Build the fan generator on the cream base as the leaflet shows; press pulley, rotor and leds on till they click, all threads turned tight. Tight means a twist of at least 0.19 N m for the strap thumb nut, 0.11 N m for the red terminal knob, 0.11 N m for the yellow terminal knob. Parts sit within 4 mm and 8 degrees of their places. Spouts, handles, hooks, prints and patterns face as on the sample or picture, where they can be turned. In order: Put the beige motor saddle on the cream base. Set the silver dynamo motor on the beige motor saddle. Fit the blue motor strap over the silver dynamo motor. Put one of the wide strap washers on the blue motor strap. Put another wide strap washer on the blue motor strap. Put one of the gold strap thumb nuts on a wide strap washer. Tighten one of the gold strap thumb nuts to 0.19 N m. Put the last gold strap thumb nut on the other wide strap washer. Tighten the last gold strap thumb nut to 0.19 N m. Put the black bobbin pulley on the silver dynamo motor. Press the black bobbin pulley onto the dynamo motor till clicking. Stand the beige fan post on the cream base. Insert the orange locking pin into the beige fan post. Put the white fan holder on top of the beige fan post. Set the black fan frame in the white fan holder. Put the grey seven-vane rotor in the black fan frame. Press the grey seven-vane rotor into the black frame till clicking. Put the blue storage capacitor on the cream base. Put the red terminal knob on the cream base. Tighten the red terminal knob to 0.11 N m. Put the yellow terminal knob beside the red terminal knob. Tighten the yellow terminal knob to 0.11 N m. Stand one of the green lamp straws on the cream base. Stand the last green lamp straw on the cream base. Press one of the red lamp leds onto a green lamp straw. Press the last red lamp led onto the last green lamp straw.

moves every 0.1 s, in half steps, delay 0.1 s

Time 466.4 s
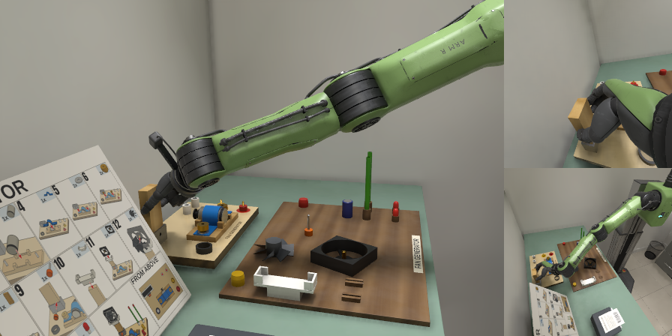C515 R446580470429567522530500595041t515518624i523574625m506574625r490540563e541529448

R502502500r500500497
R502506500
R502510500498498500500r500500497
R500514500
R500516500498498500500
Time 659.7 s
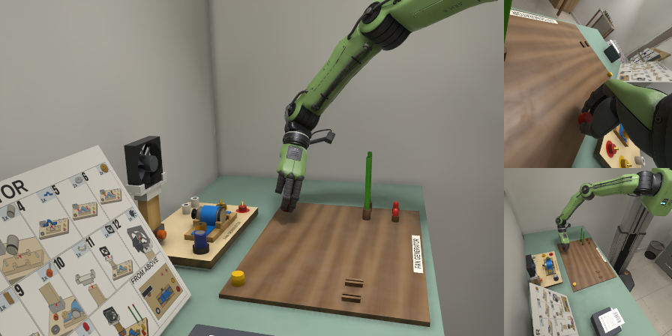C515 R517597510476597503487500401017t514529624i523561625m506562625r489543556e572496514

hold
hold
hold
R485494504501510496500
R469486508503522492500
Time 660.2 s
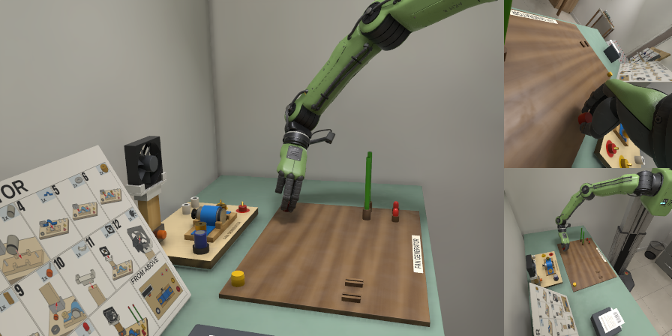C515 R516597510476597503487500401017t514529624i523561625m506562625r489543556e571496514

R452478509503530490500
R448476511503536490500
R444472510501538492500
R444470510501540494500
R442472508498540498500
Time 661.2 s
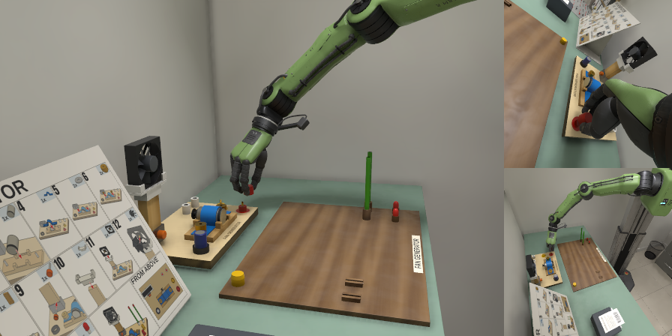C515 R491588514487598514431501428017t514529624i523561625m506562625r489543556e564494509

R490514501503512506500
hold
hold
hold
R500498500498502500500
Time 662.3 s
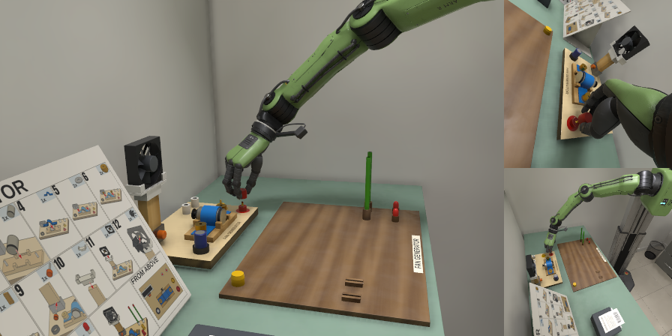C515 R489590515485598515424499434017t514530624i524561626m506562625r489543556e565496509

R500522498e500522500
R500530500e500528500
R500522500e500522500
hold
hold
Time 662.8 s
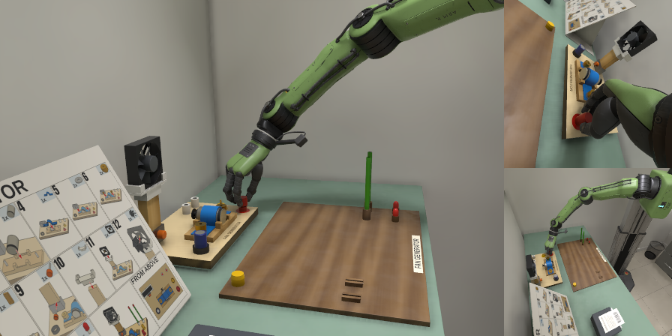C515 R489595515485598515424499434017t514529624i524561625m506562625r489543556e565500509

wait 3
Rt501509498i499496499m500496499
Rt500501500i500499500m500499500
Rt500499500i500501500m500501500
Rt500498500i500503500m500503500
Rt500497500i500504500m500504500
Rt501495500i500508500m500506500r500499502
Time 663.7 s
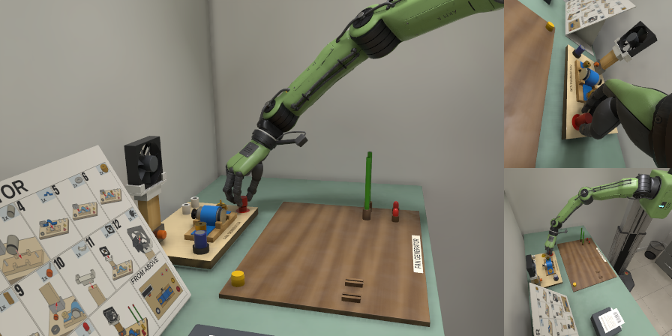C515 R489595514485598515424498434022t514527624i524563626m506564625r489543556e565500509

R500500500t501495500m500505500r500499505
Rt501498500
Rr501499505
Rt500501500r501499505
hold
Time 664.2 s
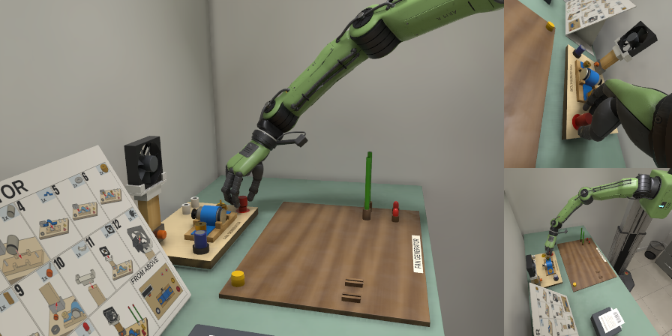C515 R489595514485598515425499434033t515523624i524570626m506570625r490541562e565500509

Rr500499503
hold
hold
R500500500506492503500r500500501
R500502498509482505500
R502502498511472508500
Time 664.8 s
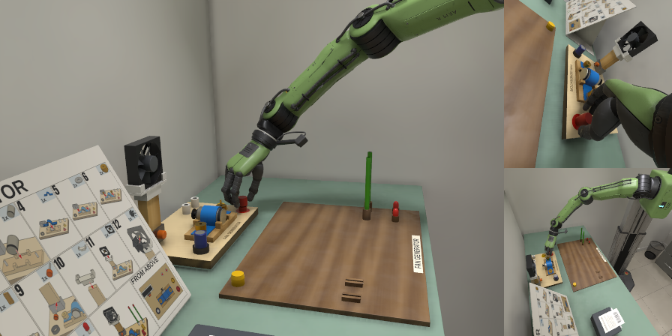C515 R489595514482597517428499430032t515523624i524570626m506570625r490540566e565500509

R504502499512464512500
R504502501514454518500
R506500501513450522500
R508500501511454522500
R506500501509462521500
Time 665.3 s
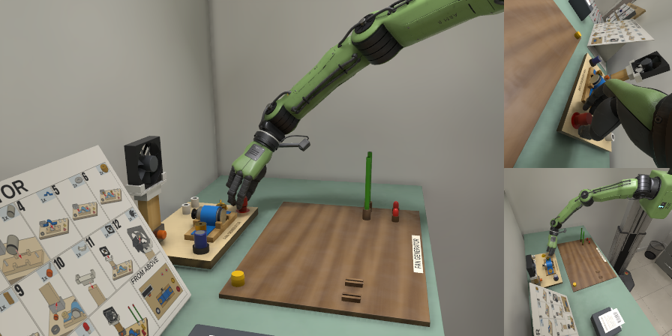C515 R490595515461591517460500408032t515523624i524570626m506570625r490540566e567505509

R504502501508472517500
R504502499504480513500t500504500i500495500m500496500
R502500500503490508500t500505500i500494500m500495500
Rt500505500i500494500m500495500
R500498500500502500500t500505500i500494500m500495500
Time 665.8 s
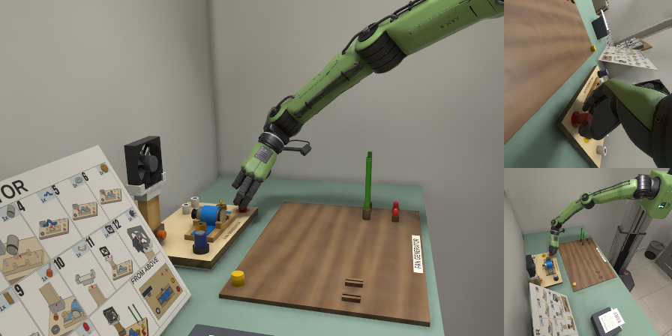C515 R490595515449585513475500403023t515527624i524565626m506565625r490540566e568509508

R500498498498504498500t500499500i500494500m500495500
R500498498499508494500t500499500i500498500m500495500
R500498500497512492500m500495500
R498498500496522487500t501507499i499496499m500499499
R496498499494530483500t501514497i499492498m500496497r500500497
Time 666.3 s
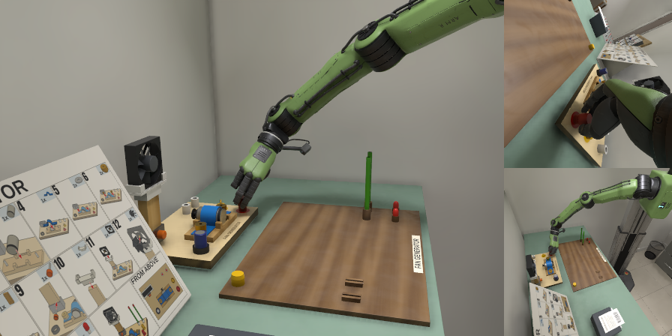C515 R490595514455588515468500405021t515526625i524562626m506561626r490540566e568506508

R496498499491542479500t501515496i499491497m500494496
R494498499485550476500t501515496m500493497r500500497
R494498499483558477500t502516495i498491497m500492497r500500497
R494498501483562479500t503517495i498491497r500500497
R496496501480562483500t504518495i497490497m499492497r500500497
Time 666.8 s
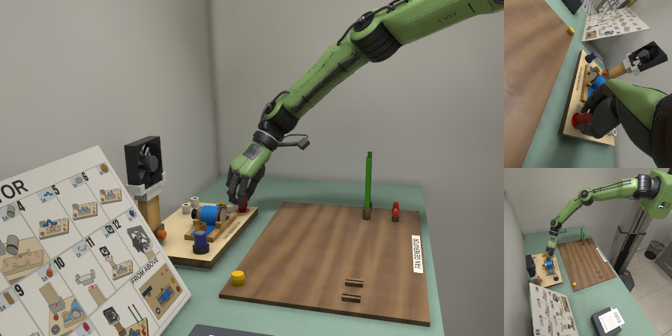C515 R489595514480596518432500427016t514529624i525560626m507561625r490540562e565500509

R498498502480564485500r500500497
R498498502478564487500
R498498502477564491500i498489496r500501497
R498498502477564493500
R500498502478564495500
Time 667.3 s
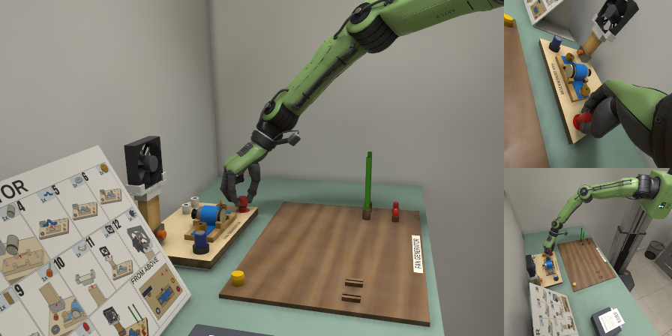C515 R489595515499600503402500480016t514530624i524561626m506560625r490541557e563496509

R500498502480564499500r500501499
R502498500484562502500
R504498501481562505500
R504498501477562507500t503516495m500494498r500501499
R504498501475558509500t504518494m500493498
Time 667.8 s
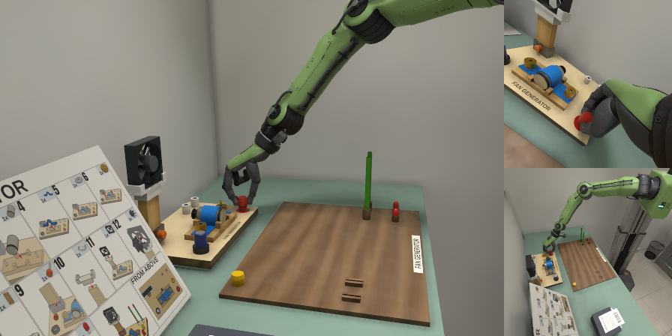C515 R489595515494599486407499536016t514530624i524561626m505561625r490542556e562491509

R504500501479550509500i498489496
R504500499482540510500
R504498499487528508500
R502498498491516505500
R500498498
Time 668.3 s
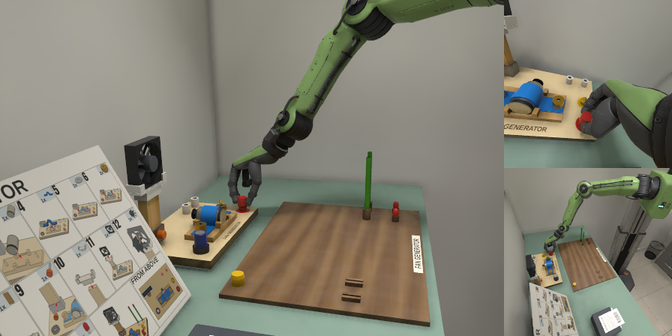C515 R490595515481596477422500562015t513530624i525561626m505561625r490543555e561490509

hold
hold
R500498498t503508498i498494498m500496499
R502498498500498500500t499500500i500501500m500499500
Rt500499500i500501500m500502500
R502500500500498500500t500497500i500502500m500503500
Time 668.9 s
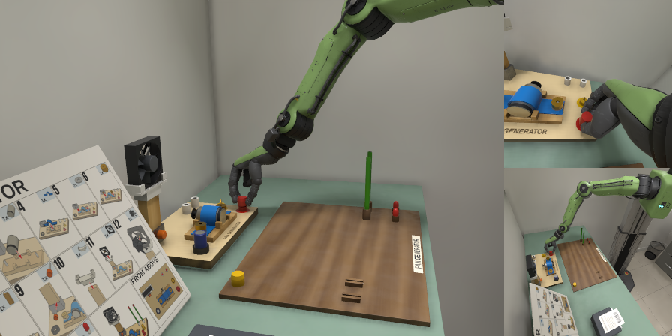C515 R490595515481596477422500563018t513529624i525562626m505562625r490543555e561490509

R500498500505490497500t501496500i500503500m500504500
R500498500509482493500t501493500i500509499m500507500r500499503
R498498500513470492500t501496500i499508499m501506500r500498506
R496500499518462490500t501498500i499505499r500497507
R496498497521450491500t501500500i499501500r500498506
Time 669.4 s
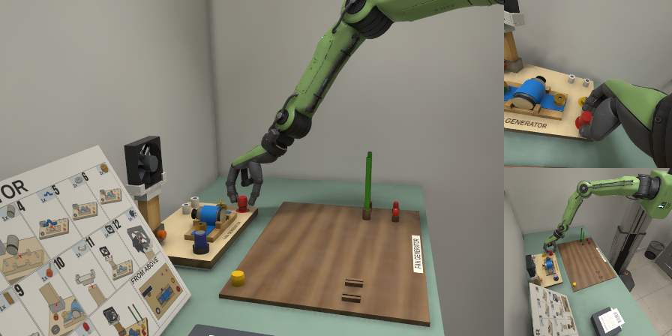C515 R490595515489598482413500550032t514523624i524571625m506570625r490541560e561490508

R497498495525444491500i500499500r500499505
R499500496521440493500i500499500r500500503
R499500496515440494500
R498500498512440498500
R500500498512438502500
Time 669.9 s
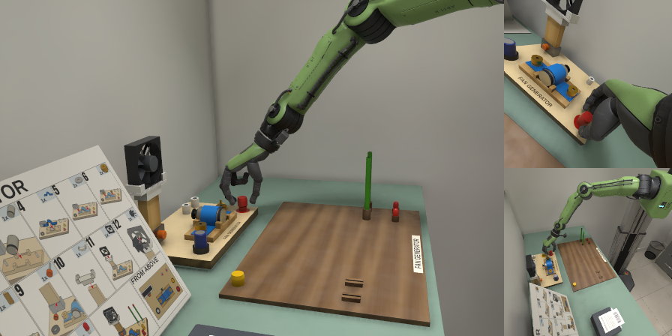C515 R489595515501600497400501501032t514523624i524571625m506570625r490540565e563494509

R503500496517436506500
R503500496523436509500
R503500494525434512500
R505500497522434513500
R504500499522434515500
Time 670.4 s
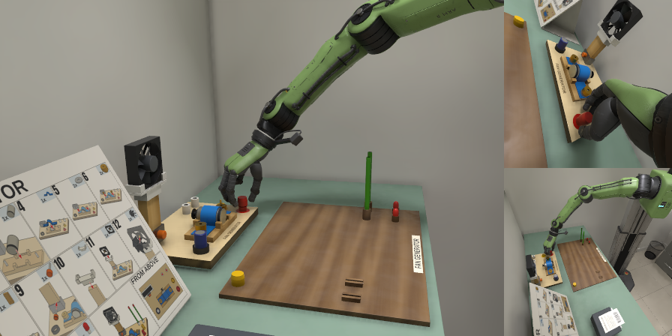C515 R490595515491599513416500446032t514523624i524571625m506570625r490540565e565499509

R506500499522436519500
R508502499519438523500
R508502499517442525500
R506502501513452524500
R506500501509462521500
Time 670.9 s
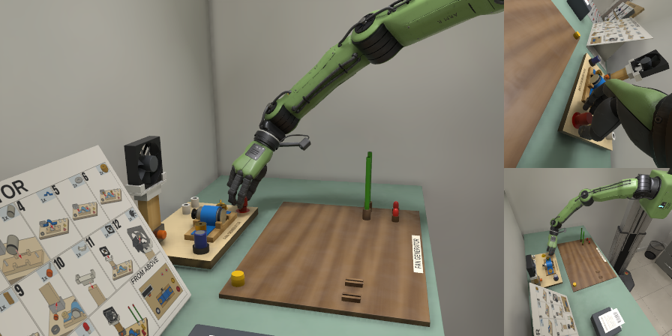C515 R490595515464592517456500410032t514523624i524571625m506570625r490540565e567505509

R504500501508472517500
R504500501506480513500t501503500i500496500m500496500
R502500500503490508500t501504500m500495500
Rt500504500i500495500m500495500
R500500498500500500500t500504500i500495500m500495500
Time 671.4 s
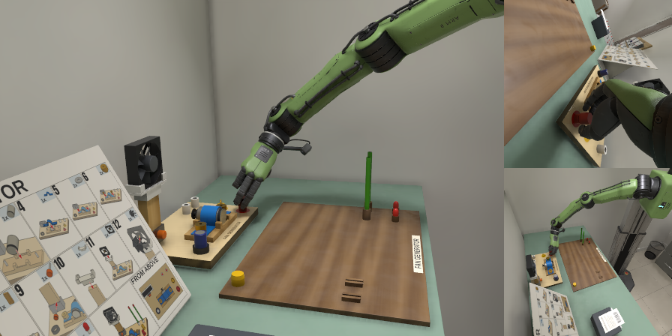C515 R490595515450586513474500403024t515527624i524567625m506566625r490540565e568508508

R500498500500502498500t500503500i500495500m500495500
R500498500499508494500t500503500i500495500m500495500
R498498500497514490500t500498500i500495500m500500499
R498498500496522487500t500506499i499497499m500496498
R496498499492530483500t501514496i498496498m500494497r500501498
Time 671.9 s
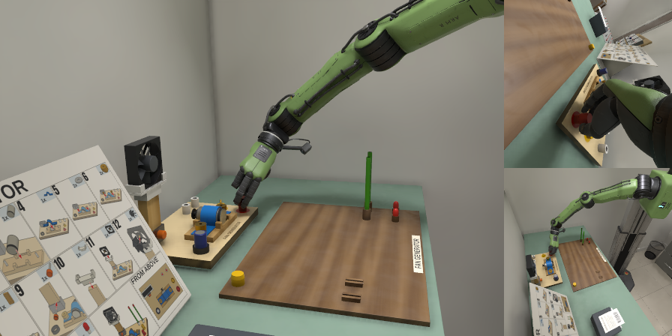C515 R490595514456588515468500405020t515527624i524562626m506563625r490540565e568506509

R496498499489542478500t502519494i498492496m500490496r500500497
R494498501485552476500t502517495r500500497
R494496501483558477500i499491497m499490496r500500497
R494496501483562479500r500500497
R496498501480564481500
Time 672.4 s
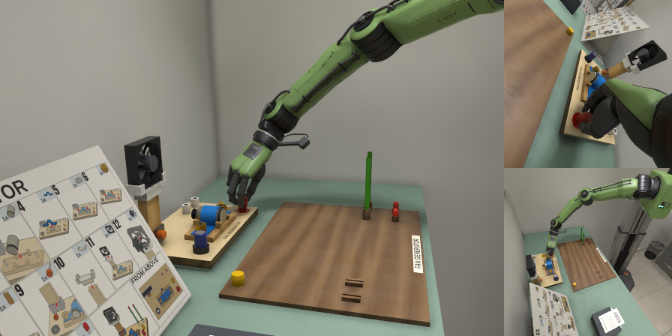C515 R490595515481597517432500427016t515530624i524561625m506563625r490540562e565500509

R495498503478564485500t501516495m500490497r500501497
R497498506475566488500
R497498506475566490500
R499498504479564491500t500516495r500501498
R499500504483562494500
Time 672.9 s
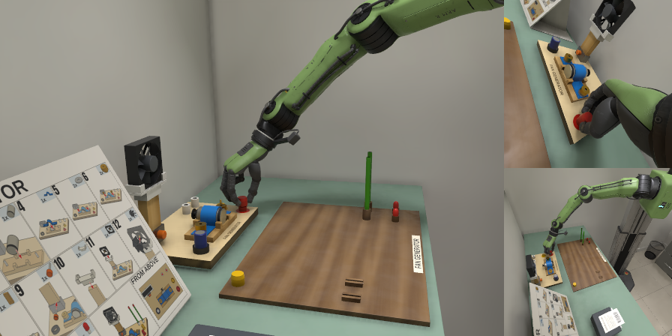C515 R489595515499600502403500477016t516530624i524561625m506562625r490541558e563496509

R499500504488560498500
R504498503490558503500m500491497r500501499
R504498503483560506500
R505500505477562509500
R505500505474558511500
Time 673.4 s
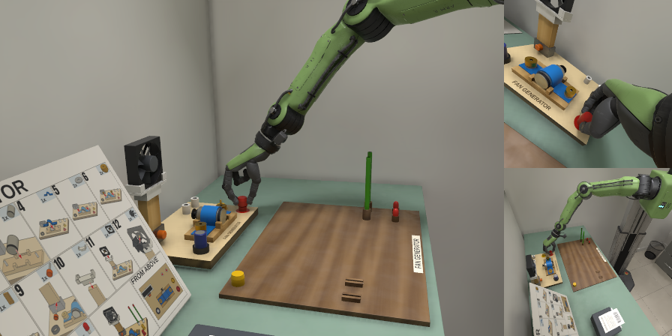C515 R489595515494599488406499535016t516530624i524561625m506562625r490543556e561491508

R505500505476550511500
R506500503481538509500
R506500503487528508500
R504500503491516505500
hold
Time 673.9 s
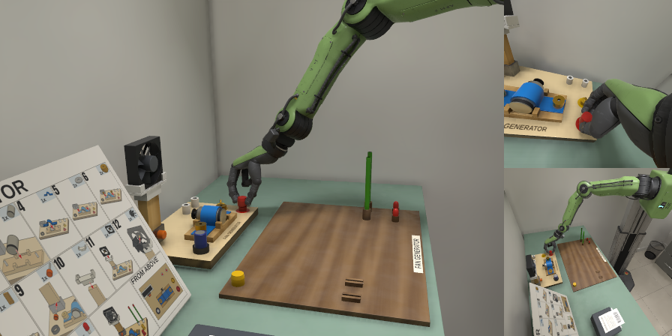C515 R489595515481596478422499563016t516530624i524561625m506561625r490543556e561490509

hold
R502498500t499513496i499494498m500494498
R502498500500498500500t500504499i500498499m500498499
Rt500499500i500501500m500501500
R502500498500496500500t500498500i500502500m500502500
